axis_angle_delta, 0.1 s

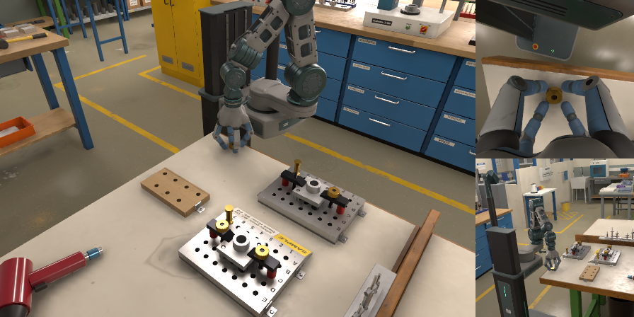R 109 -226 20, 0 0 -100, 85 -53 0, 42, tips 0 -30 157, 30 0 157, 0 31 157, -30 0 157. Base. Camera 838 -917 703, -57 56 -60, 70 72 0

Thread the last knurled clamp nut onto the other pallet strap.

position: 0.0 0.0 -0.1; gripper: 4.2; thumb: 0.0 0.1 0.0; index: 0.0 0.0 0.0; middle: 0.0 -0.1 0.0; ring: 0.1 0.0 0.0
base: 0.0 0.0 0.0
